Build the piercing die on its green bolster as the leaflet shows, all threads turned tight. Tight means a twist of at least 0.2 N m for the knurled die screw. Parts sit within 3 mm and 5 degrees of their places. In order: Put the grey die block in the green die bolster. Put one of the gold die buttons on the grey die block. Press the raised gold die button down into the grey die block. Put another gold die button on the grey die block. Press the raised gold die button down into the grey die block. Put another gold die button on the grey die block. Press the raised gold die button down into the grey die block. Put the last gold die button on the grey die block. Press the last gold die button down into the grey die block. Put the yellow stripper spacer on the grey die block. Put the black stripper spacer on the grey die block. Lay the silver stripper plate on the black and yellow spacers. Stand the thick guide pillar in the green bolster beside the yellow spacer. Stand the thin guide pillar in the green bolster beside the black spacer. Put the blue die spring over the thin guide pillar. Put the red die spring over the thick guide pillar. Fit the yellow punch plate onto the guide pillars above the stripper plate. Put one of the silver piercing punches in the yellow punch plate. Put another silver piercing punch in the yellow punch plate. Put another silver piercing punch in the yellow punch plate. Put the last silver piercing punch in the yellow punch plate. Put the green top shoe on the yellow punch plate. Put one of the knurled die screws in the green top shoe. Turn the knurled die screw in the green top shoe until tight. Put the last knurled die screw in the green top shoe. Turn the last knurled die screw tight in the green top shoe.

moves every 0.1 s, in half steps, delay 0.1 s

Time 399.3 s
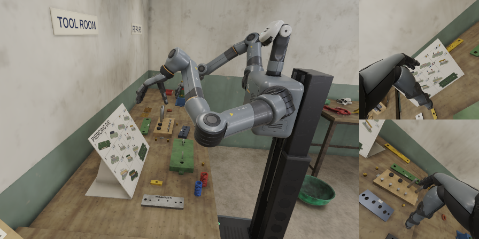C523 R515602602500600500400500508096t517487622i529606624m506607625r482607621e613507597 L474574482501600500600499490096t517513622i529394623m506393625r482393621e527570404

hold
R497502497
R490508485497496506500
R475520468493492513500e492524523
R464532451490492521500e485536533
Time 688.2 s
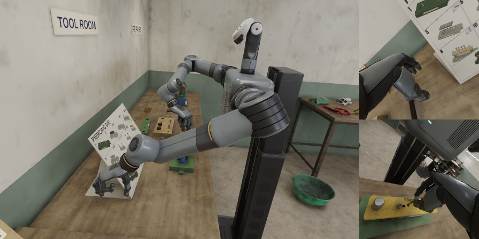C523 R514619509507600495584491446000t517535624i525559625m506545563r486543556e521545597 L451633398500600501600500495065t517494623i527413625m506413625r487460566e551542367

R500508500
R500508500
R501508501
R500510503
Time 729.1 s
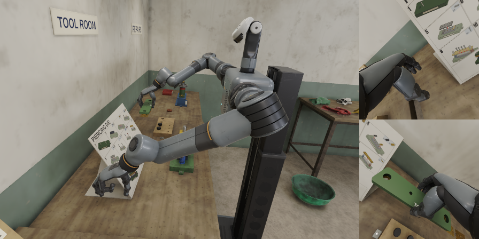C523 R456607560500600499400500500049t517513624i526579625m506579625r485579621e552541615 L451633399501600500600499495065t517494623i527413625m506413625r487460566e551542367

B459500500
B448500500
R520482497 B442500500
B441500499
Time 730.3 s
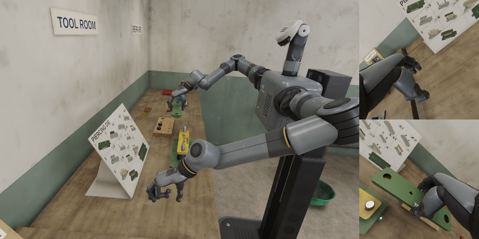C523 R501607556499600500400499500049t517513624i526579625m506579625r485579621e597541611 L496633395500600500600500495065t517494623i527413625m506413625r487460566e595542363

hold
hold
hold
hold
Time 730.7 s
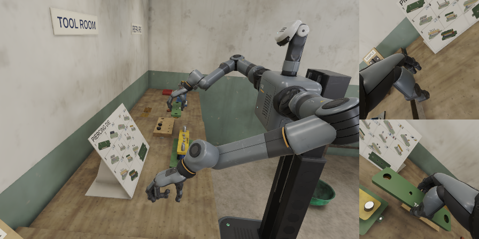C523 R501607556499600499400499500049t517513624i526579625m506579625r485579621e597541611 L496632395500600500600500495065t517494623i527413625m506413625r487460566e595542363

hold
hold
R507490487
R511492472
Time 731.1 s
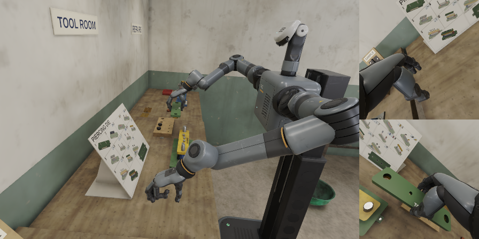C523 R500607556500600500400500500049t517513624i526579625m506579625r485579621e597541611 L496633395501600500600500495065t517494623i527413625m506413625r487460566e595542363

R515498445500502500500
R519502423
R521504409500502500500
R524504403501502501500
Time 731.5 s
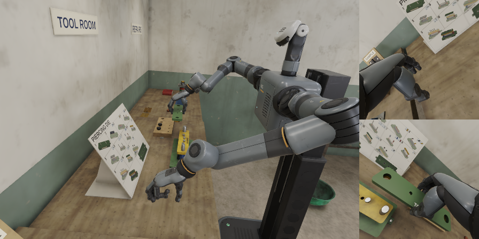C523 R503609546500600499400500501049t517513624i526579625m506579625r485579621e592543610 L496633395500600500600500495065t517494623i527413625m506413625r487460566e595542363

R525506402501502501500e436518469
R525506402500502500500
R524504403500502500500
R524506403500502500500
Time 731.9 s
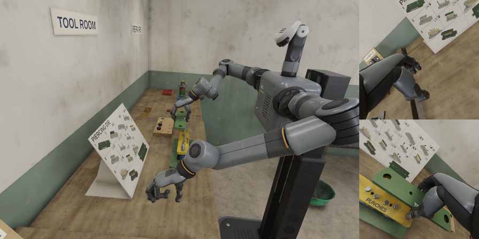C523 R508612523500600499400500503049t517513624i526579625m506579625r485579621e579548604 L496633395500600500600500495065t517494623i527413625m506413625r487460566e595542363

R521508412500502500500
R519510423500502500500
R513508449
R511508472
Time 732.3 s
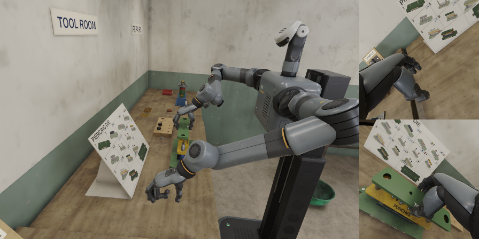C523 R512616506500600499400500504049t517513624i526579625m506579625r485579621e566555593 L496633394500600500600500495065t517494623i527413625m506413625r487460566e595542363

R506502491
hold
hold
hold
